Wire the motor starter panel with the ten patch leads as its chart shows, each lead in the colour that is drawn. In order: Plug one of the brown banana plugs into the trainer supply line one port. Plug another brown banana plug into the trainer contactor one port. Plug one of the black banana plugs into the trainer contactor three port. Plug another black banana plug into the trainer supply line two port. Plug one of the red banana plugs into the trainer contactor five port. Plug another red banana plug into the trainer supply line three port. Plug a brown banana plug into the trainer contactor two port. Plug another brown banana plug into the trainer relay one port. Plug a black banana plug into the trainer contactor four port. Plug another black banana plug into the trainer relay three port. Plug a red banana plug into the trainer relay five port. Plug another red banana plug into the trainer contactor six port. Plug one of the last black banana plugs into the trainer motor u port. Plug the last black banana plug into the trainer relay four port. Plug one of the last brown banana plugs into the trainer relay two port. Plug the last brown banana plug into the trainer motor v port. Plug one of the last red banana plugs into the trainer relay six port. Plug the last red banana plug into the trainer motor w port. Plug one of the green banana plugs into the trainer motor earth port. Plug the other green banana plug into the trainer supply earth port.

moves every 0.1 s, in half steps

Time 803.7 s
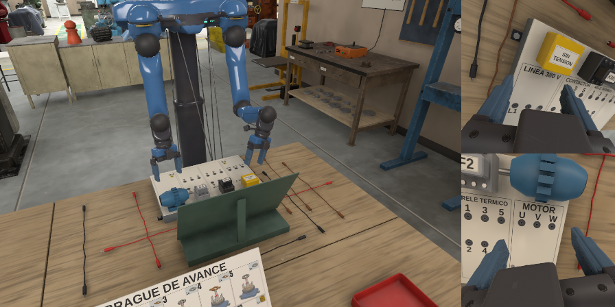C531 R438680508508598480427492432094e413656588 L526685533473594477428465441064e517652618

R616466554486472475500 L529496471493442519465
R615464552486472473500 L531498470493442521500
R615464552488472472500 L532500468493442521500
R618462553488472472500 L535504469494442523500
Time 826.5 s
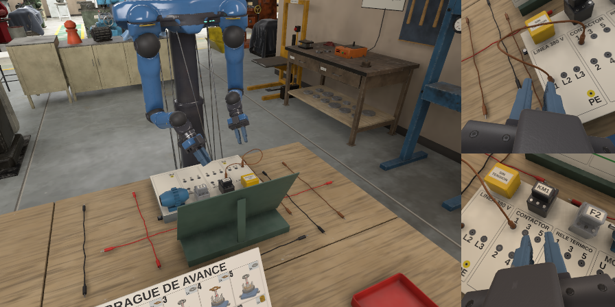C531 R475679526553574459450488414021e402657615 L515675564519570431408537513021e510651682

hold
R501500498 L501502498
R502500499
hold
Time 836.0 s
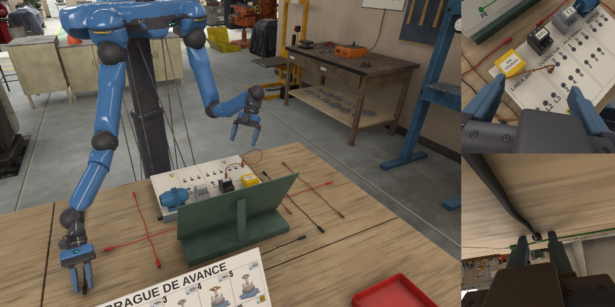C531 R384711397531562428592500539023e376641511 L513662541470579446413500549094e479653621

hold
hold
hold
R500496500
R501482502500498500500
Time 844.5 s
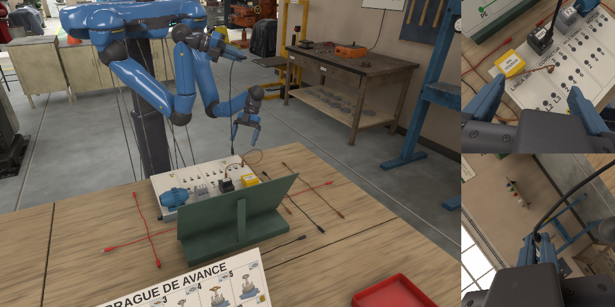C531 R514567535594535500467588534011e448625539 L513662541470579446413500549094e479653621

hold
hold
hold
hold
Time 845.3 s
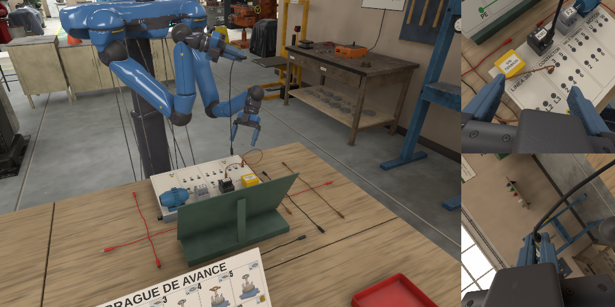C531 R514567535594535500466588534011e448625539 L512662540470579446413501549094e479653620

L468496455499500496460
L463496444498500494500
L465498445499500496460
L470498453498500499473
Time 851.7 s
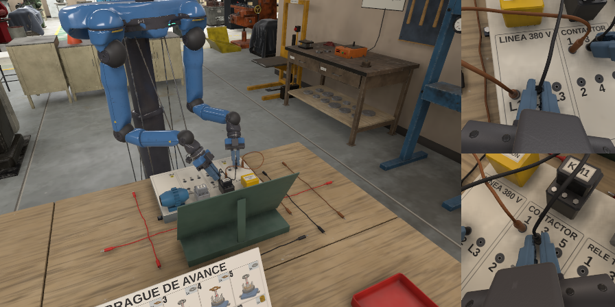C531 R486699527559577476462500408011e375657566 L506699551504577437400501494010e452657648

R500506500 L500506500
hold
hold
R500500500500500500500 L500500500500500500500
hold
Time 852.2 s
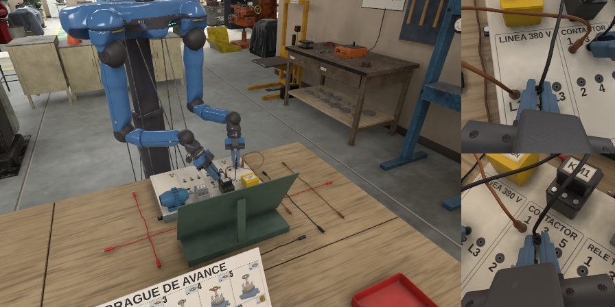C531 R486699527559577476462500408011e375657566 L506699551504577437400500495010e452657648

hold
hold
R500500500500500500510 L500500500500500500511
hold
hold
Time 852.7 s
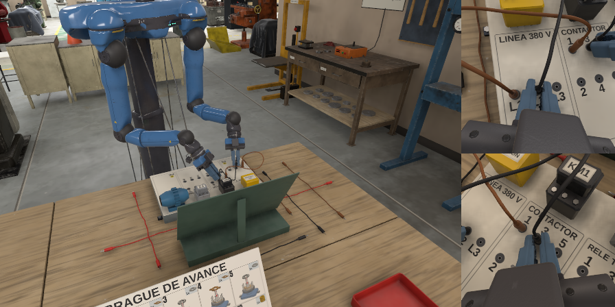C531 R486699527559577476462500408012e375657566 L506699551504578437400500495018e452657648

hold
hold
hold
R496492501501500502500 L499490504
R485472506 L495466518502500501500
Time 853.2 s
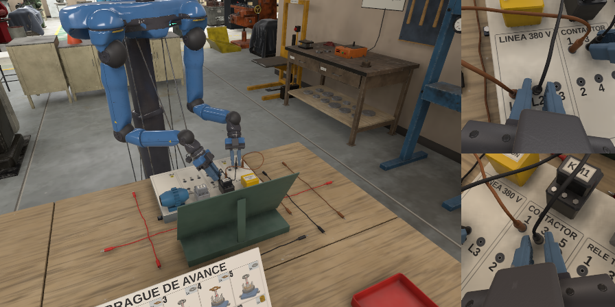C531 R485699527558578476462500408021e375657566 L506698551504578437400500495021e451657648

R470454513499498502500 L479452535503502503500
R454444520493494504500 L449458552506504507500
R443442512489494505500 L421472565509506508500
R446446485485498506500 L405490569509508510500
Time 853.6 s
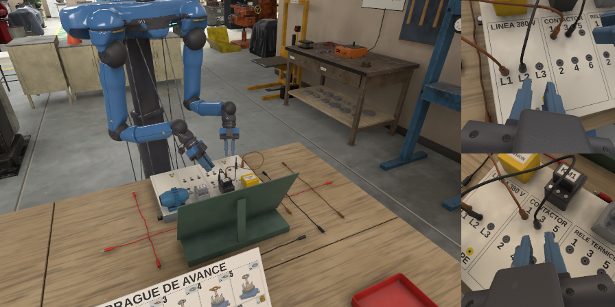C531 R476687530557578474465495406021e367656568 L496689562499580441400496497021e444655656

R455452465481502506500 L399500569512510513500
R464460462482502503500 L404500572512508513500
R475472472488502503500 L431494557510504507500
R488486487 L489480520507496496500
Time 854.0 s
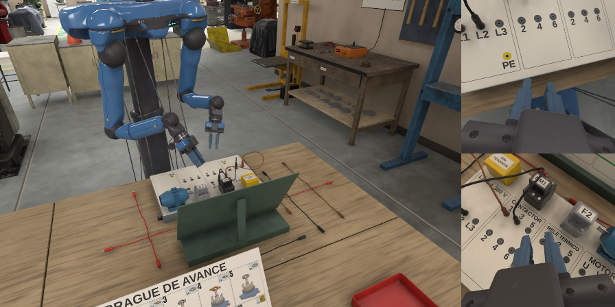C531 R468678524554576465465483408021e364655570 L477688577490585448401489501021e435649671

R497496497 L545470483501488489500
R501500498 L583466455496484485500
L596466443493484483500
L589466449492486486500
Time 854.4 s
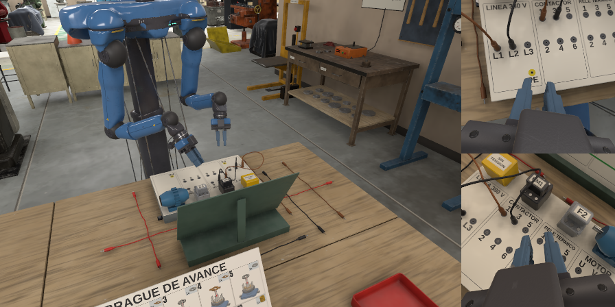C531 R467678523554576464464482408021e364655570 L492681569505584446400500491021e441653662

L576466461494486487500
L558466477497488488500
L538472489497490490500
hold
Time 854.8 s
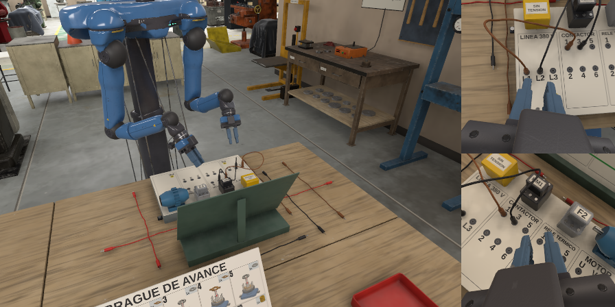C531 R467678523554576464464482408021e364655570 L505674563517581444402507482021e448656653

L502496499
L500500500
hold
hold
hold
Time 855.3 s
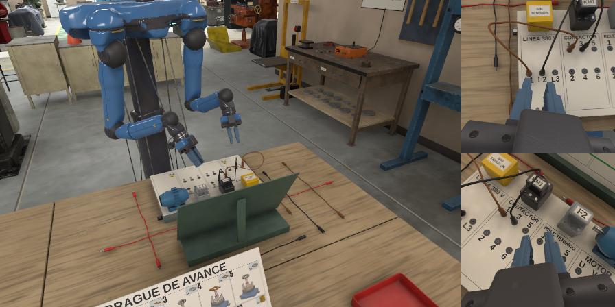C531 R467678523554576464464482408021e364655570 L506674563517581444402508481021e448656653

B494497500
B483493501
B473489501
B471488501
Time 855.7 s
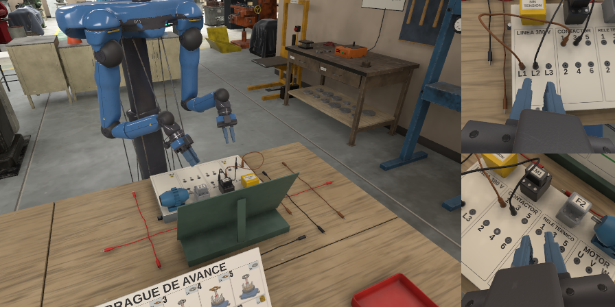C531 R460678526553577464464482408021e357655573 L498674566517581444402507481021e441656656

B477491501
B489496501
hold
hold
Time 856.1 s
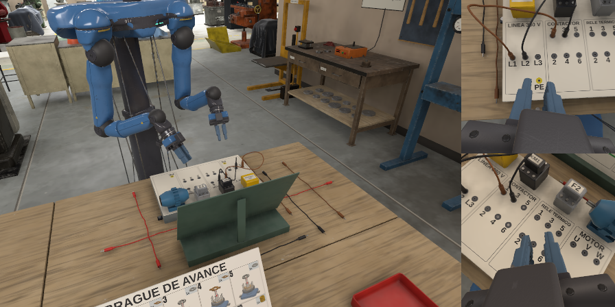C531 R454677529554576464465482408021e351655575 L492673569518581444402508481021e434656659

hold
hold
hold
hold
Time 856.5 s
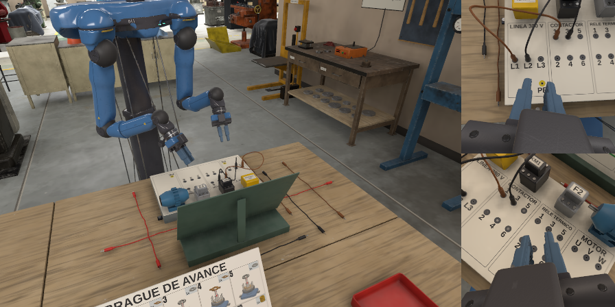C531 R455678528554576464465482408021e351655575 L493674569518581444402508481021e435656658

hold
hold
hold
R478502469495502518515 L513490473500514500540
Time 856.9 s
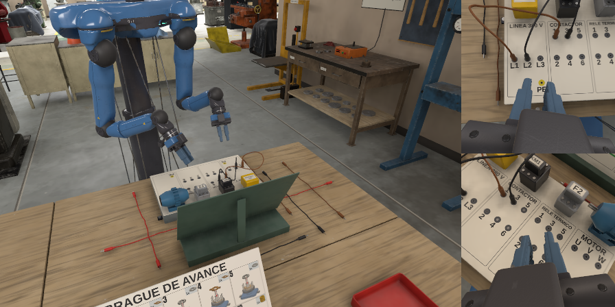C531 R455678528552577464465481408021e351655575 L494674568517581444402508482021e435656658

R445500441487504535500 L517476449498528501540
R423500422487504548500 L522468433497538505540
R409500410489502557500 L528464423497546505540
R406502404494502560500 L533466420499550504540
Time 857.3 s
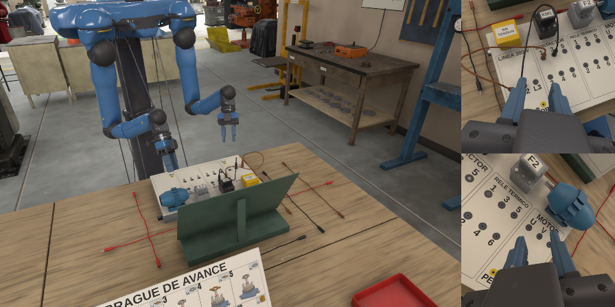C531 R437678510521588456474462411036e360657574 L499666553496580440401505513042e450657641

R408504404501500560500 L535474425500550506540
R411506403507498560500 L530480437500542506540
R417510399513496559500 L521486450500534506530
R427518398516494554500 L514492463499526504500
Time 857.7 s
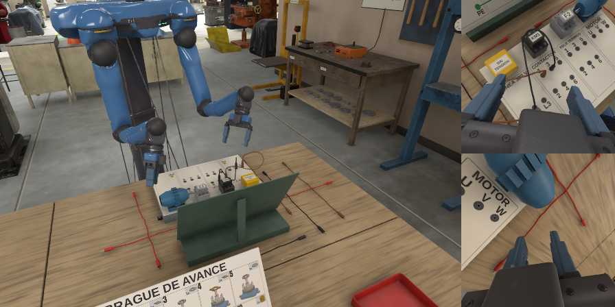C531 R419680488482591463495461408036e375657564 L505663539474579445410501543094e468652624

R439524399514492550500 L511494472501518502500
R452526406515492544500 L504496486501510502500
R462528413514492540500 L501498496
R471528423513490538500
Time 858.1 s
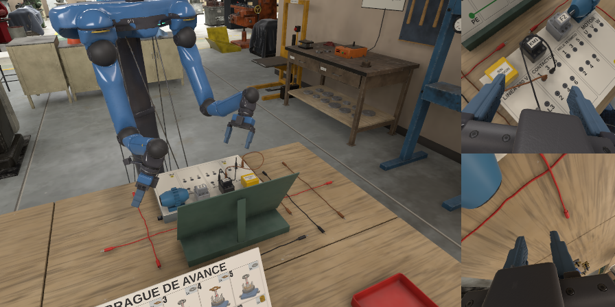C531 R409687467456585471511473404036e386654548 L506662536469579447413499549094e473649619

R476526430511488536500
R479524435509488533500
R483524440509488531500
R486524446509486531500
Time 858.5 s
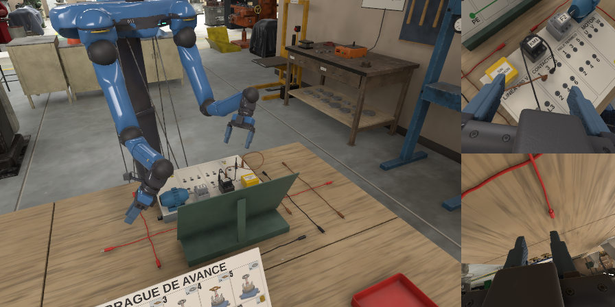C531 R404692454438574473525486404036e394648536 L506662536470579447413500549094e472649619

R487524449510486528500
R488522458509486524500
R491522467506486521500
R491524476504488515500
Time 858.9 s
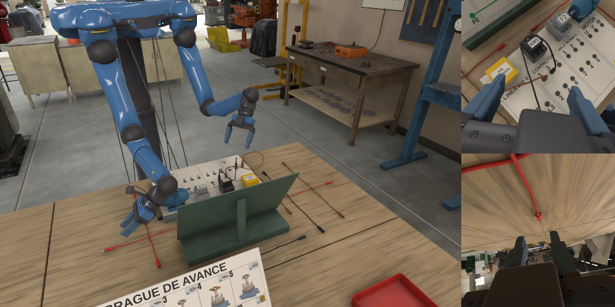C531 R402698445428563471536498407036e399642527 L506662536470579447413500549094e472649619

R491522484503492510500
R494514493
hold
R500500500500500500500
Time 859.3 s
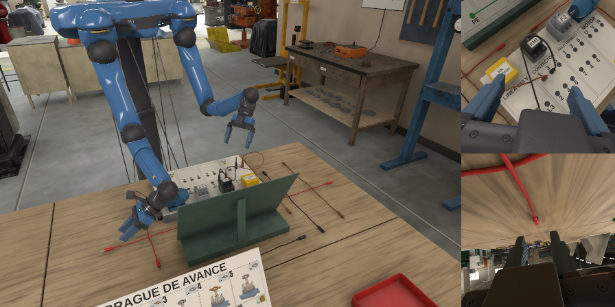C531 R401700443427561470538500408036e401640524 L506662536470579447413500549094e472649619

hold
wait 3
L499500502
R499500502
hold
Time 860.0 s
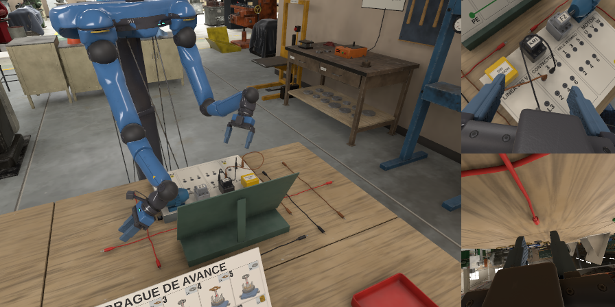C531 R401700443427561470538500408036e401640524 L506663537470579447413499549094e472650619

R498498501
hold
hold
R491508496
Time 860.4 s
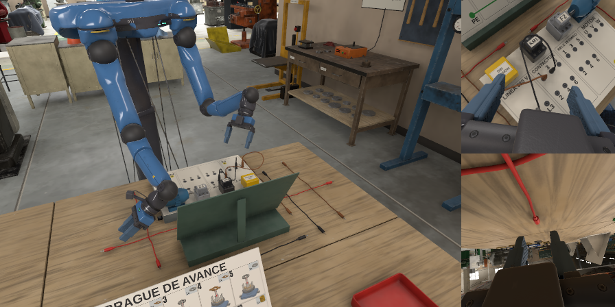C531 R401700443427561470538500408036e401640524 L506663537470579447413499549094e472650619

R479516493
R465522487502500499500
R454528484
R456530484
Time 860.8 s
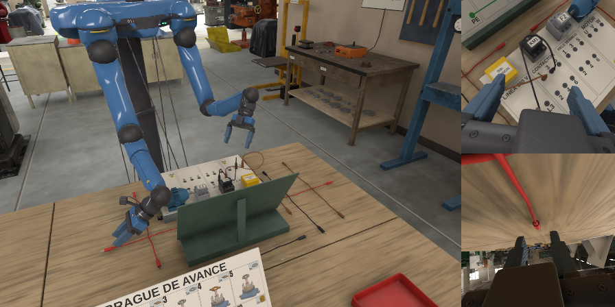C531 R393705441427562470538501408036e398640522 L506663537470579447413499549094e472650619

R463526486
R472518489
R481512493
R491508496
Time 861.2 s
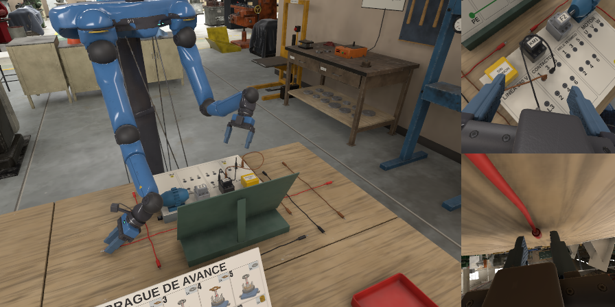C531 R387710438427562470538501408036e396639520 L506663537470579447413500549094e472650619

R499506498
R500504500
R500504500
hold
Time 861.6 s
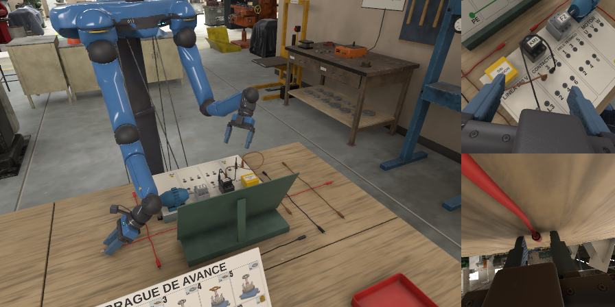C531 R387711438427561470538501408035e396638518 L506663537470579447413499549094e472650619

hold
hold
R502500501500498500464
hold
R502500501
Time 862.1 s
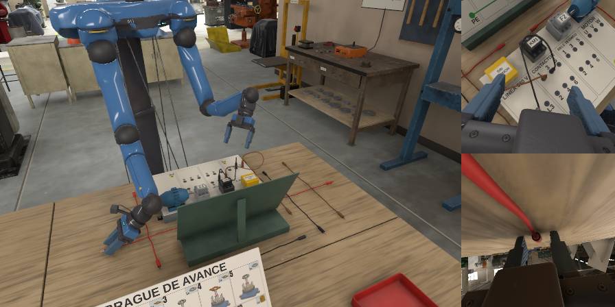C531 R387711438427561469539500408036e396639519 L506663537470579447413500549094e472650619

hold
hold
hold
hold
